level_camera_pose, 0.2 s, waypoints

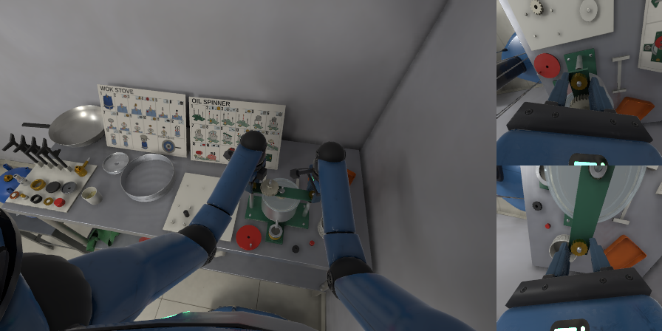R 231 760 424, 0 100 0, -21 0 98, 39. L 15 759 463, 0 100 -1, 54 1 84, 39. Base. Camera 951, 0 81 58, 100 0 0
R558690356500600500479500598039 L504690366500600499554501584039 B500500500

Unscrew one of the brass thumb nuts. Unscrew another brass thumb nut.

L504690366500600500554500584039
